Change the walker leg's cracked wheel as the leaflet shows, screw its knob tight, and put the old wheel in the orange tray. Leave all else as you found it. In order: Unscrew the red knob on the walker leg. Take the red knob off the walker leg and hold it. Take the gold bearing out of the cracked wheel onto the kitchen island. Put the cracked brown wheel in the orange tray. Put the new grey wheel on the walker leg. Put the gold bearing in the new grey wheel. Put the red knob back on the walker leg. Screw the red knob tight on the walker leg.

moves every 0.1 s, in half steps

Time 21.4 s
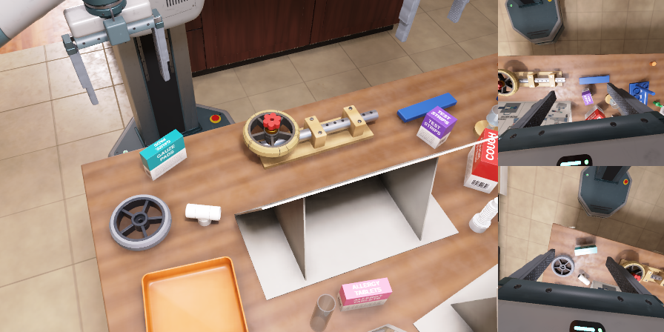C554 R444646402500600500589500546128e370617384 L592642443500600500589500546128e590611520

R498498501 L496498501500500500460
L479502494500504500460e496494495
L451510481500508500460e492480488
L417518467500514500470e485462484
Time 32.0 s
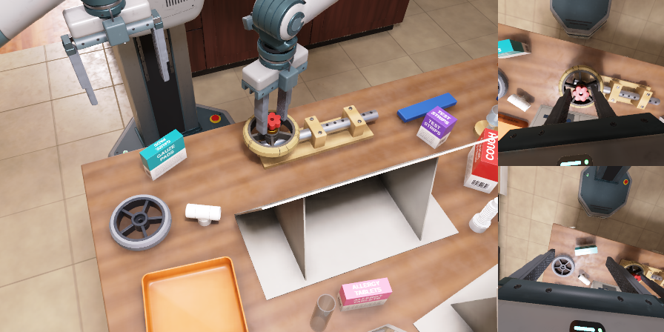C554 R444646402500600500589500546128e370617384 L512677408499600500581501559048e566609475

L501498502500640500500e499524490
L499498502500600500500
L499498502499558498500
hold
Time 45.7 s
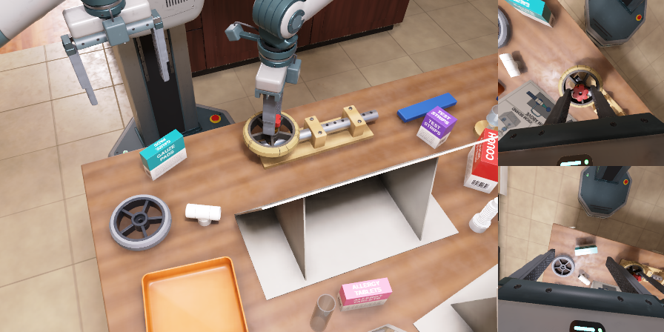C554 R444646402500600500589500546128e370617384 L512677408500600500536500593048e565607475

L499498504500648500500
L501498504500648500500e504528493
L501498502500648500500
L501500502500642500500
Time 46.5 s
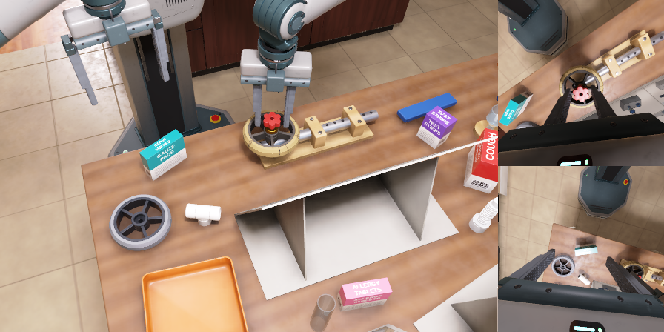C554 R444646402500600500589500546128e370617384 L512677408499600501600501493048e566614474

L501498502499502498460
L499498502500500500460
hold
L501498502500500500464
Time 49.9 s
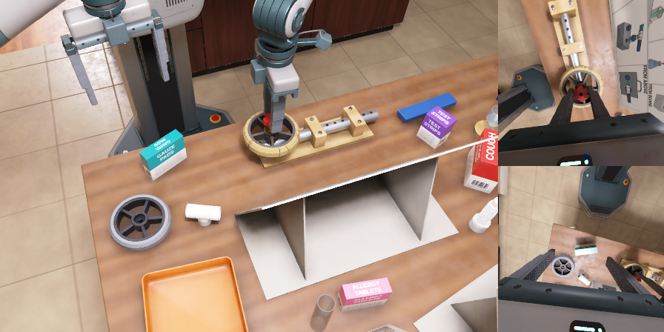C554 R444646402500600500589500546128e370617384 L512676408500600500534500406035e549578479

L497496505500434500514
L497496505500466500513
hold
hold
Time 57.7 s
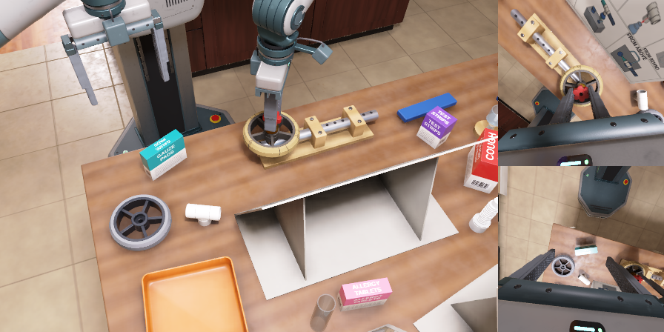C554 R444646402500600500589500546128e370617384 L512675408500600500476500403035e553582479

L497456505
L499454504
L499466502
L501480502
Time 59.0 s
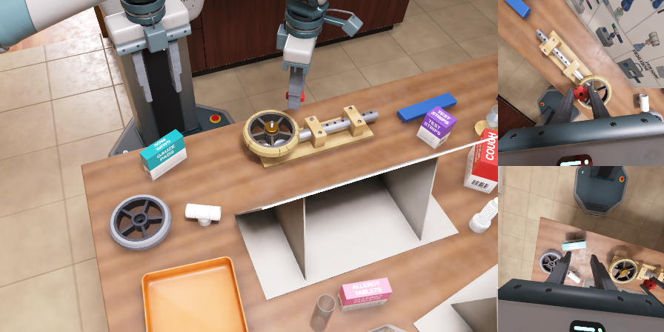C554 R461651404499600501589501546048e382606386 L526665416500600500476500403035e562580491

R634534514 L618484565
R634536514 L618484565
R634536514 L618484565
R634536514 L618484567e550520583
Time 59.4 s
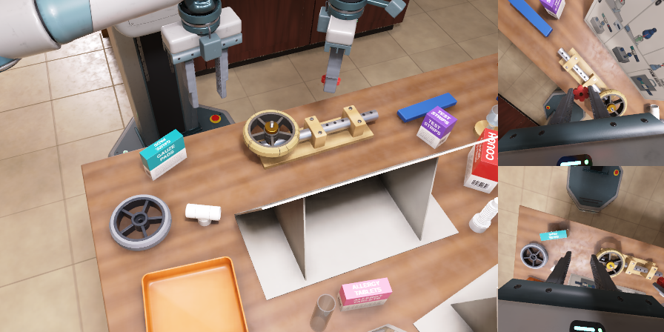C554 R482657405499600501589501546048e401605388 L546663426500600500475500403035e572582506

R634536516 L618484565e547526580
R632536515 L616484565e550542577
R615532514 L603486559e545546566
R595526511 L588488549
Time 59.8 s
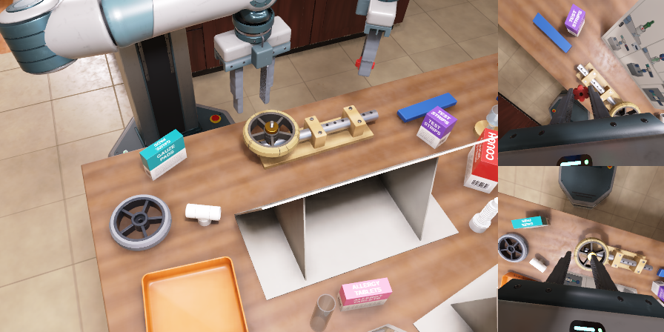C554 R503663408499600501589501546048e421608393 L565661436500600500475500403035e581588520

R565516508 L558490533
R537508506
hold
hold
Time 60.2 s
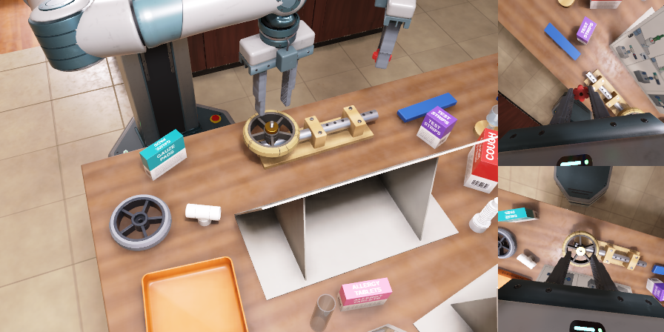C554 R512665408499600500589501546048e429609396 L572660440500600500475500403035e583590524

R501500502
hold
hold
hold
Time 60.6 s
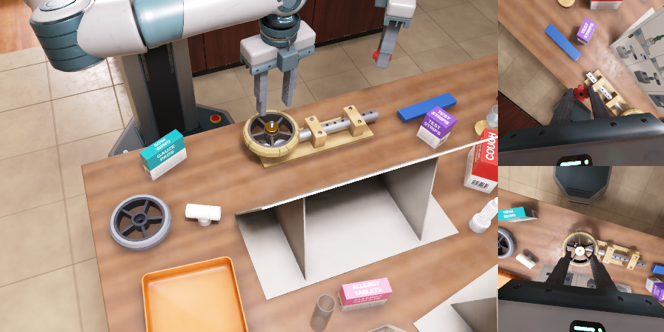C554 R512665408500600500589500546048e429609396 L572660440500600500475500403035e583590524

L496498501
hold
R492496502 L494498500
L494498500
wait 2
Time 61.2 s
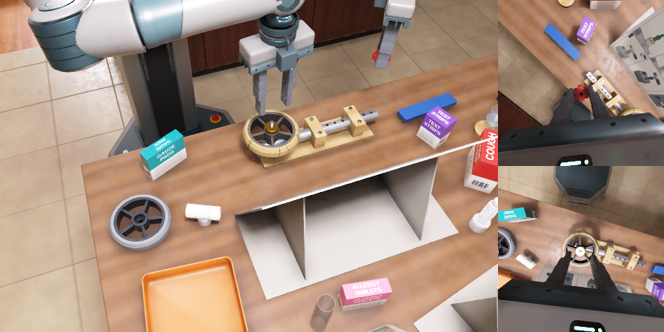C554 R512665409500600500589500546048e428609396 L572660440500600500475500403035e583590524

hold
hold
R496520499
R495540497498500499500
R495558497
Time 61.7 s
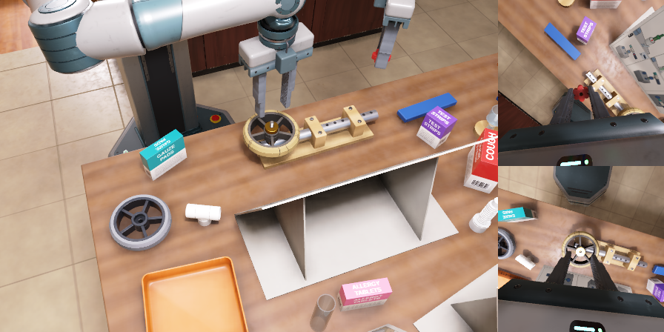C554 R512666409500600500589500546048e428610395 L572660440500600500475500403035e583590524

R497562497
R498560499
R498552499
R498538501
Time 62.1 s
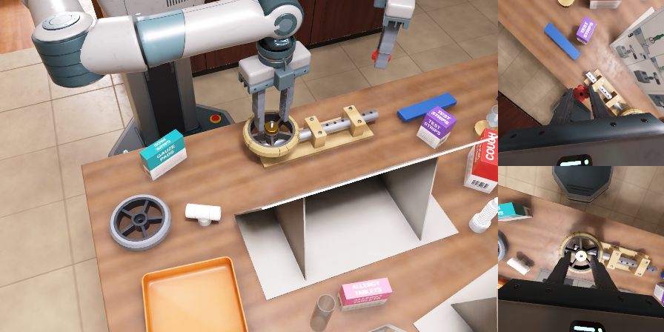C554 R512677408500600499589500546048e428616394 L572660440500600500475500403035e583590524

R496522501
R496510501
hold
hold
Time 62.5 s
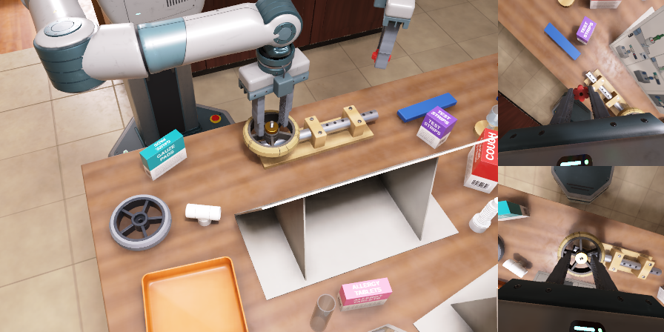C554 R512680408500600499589500546048e428618393 L572660440500600500475500403035e583590524

R498500501500500500460
R498498501500500500460
R498498501500500500466
R496498501
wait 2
R496486501
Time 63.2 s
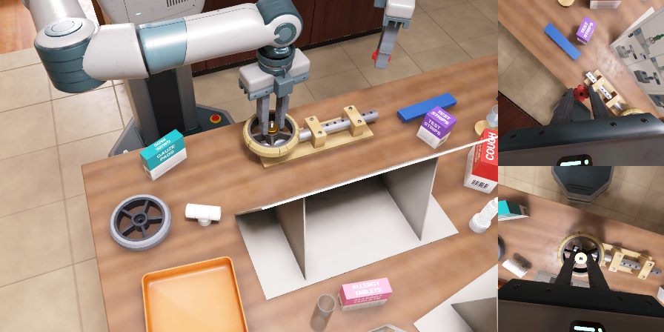C554 R512680408500600499589500546029e428618393 L572660440500600500475500403035e583590524

R496474501
R496456501
R496446501
R496436501
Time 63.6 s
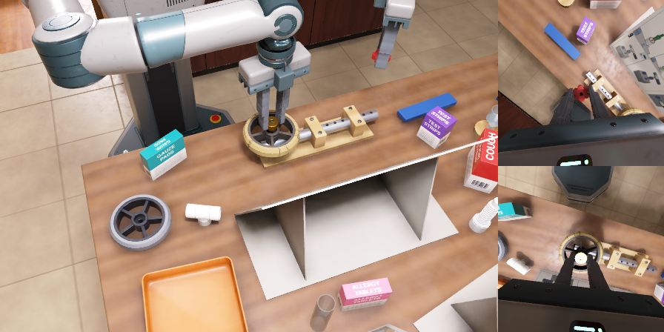C554 R512675408500600499589500546029e428615394 L572660440500600500475500403035e583590524

R496434501e503464511
R496448501e503472510
Re504482507
hold
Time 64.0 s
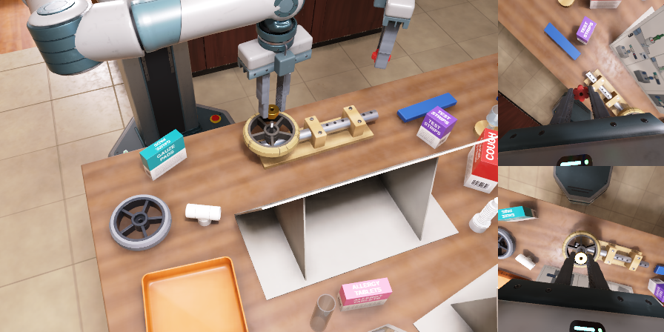C554 R511667408500600499589500546029e428610395 L572660440500600500475500403035e583590524

hold
hold
R476490489
R450484473
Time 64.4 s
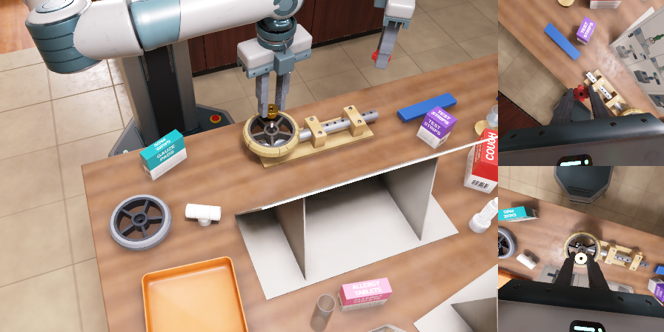C554 R510666407500600499589501546029e427609395 L572660440500600500475500403035e583590524

R417478454
R393480442
R380492436
R384510439
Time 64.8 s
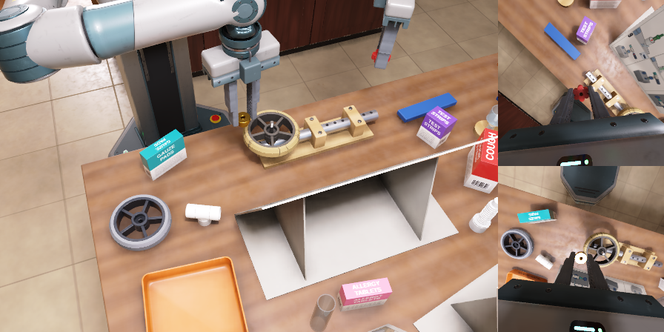C554 R494664398501600499589500546029e412609389 L572660439500600500475500403035e583590524

R411552454e414536470
R444592473e443554476
R471622488e475570480
R488630495e491578484
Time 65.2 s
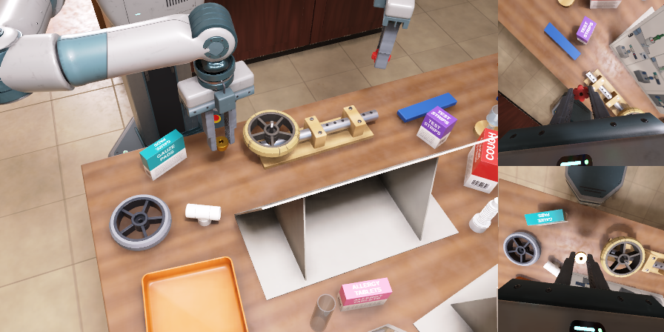C554 R485676393500600499589500546029e401616385 L572660440500600500476500403035e583590524

R494616500e497566489
R496596501
R497568503
R497550503
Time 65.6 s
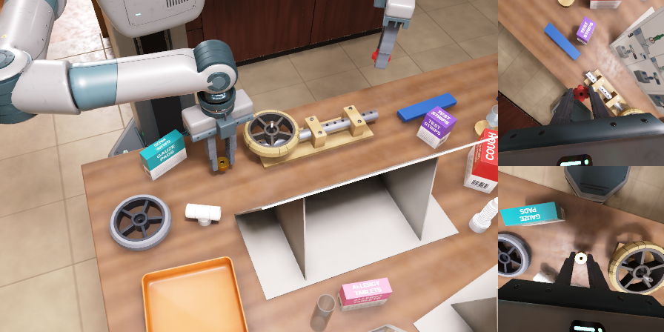C554 R485694393500600499589500546029e400626383 L572660440500600500475500403035e583591524

R498540501
R498534501
R498524501
hold
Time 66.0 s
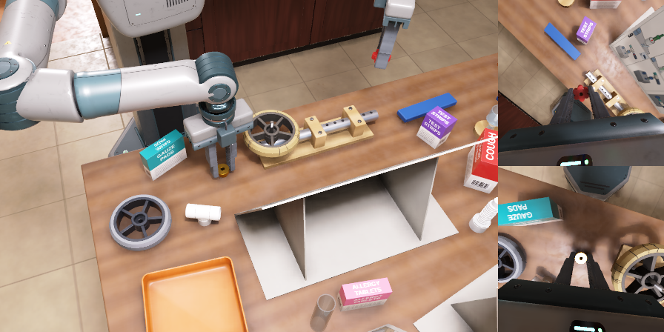C554 R485699393500600499589500546029e401629383 L572660440500600500475500403035e583591524

hold
hold
hold
R496500501500500500515
hold
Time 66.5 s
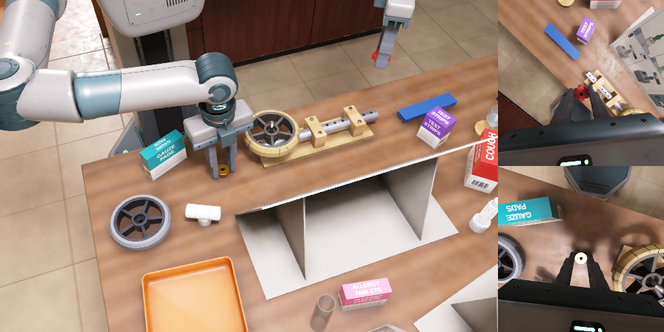C554 R485699393500600499589500546029e400629383 L572660440500600500475500403035e583591524

hold
hold
R498492501
R498470501
R498440501
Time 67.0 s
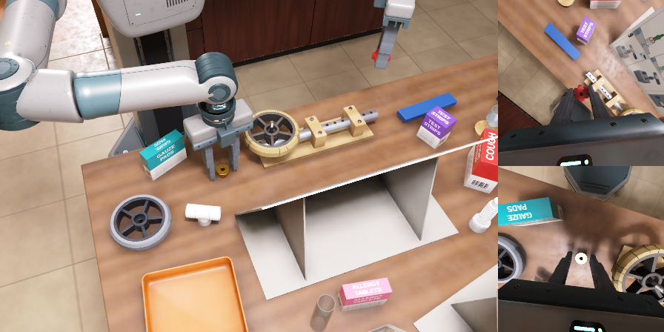C554 R485699393500600499589501546044e400629383 L572660440500600500475500403035e583591524

R498406501
R498382501
R499366502
R504366507500500500486
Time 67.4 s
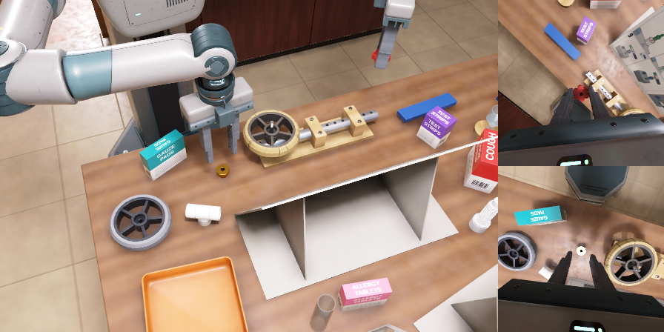C554 R485685393500600499589500546044e400620384 L572660440500600500475500403035e583590524

R530384518502502499500
R560410534500506500500e571444529
R592444548500508500500e598460535
R610472559500510500500e617474542
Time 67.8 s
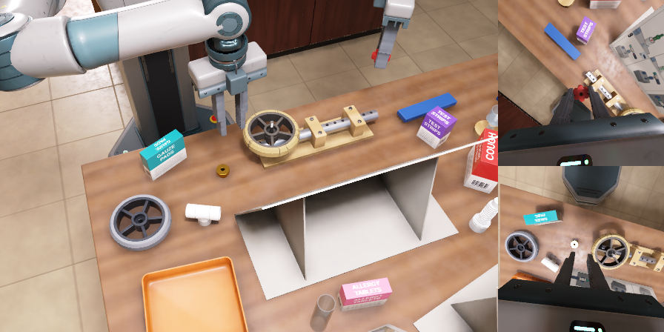C554 R493666397500600500590500544030e409610388 L572660439500600500475500403035e583590524

R619490562500510500500
R621498564500512500500
R619506562499512498500
R612520560499512498500
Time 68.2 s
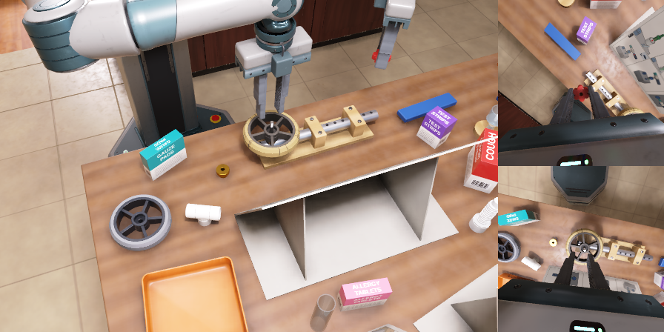C554 R513665407499600500592501539030e429609396 L572660440500600500475500403035e583590524

R583554546
R553582530
R523590514
R507580504
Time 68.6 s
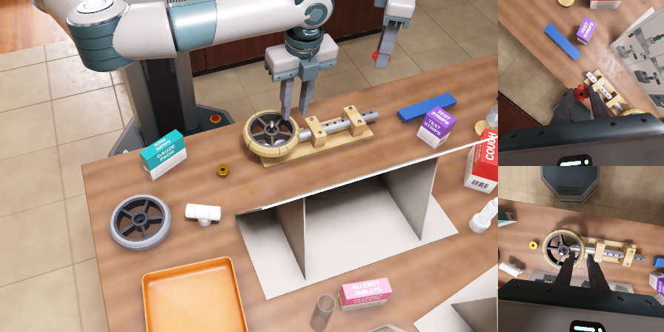C554 R524676412499600500594501535030e440615401 L572660440500600500475500403035e583590524

R501564502
R499550502
R497536503
R496520501
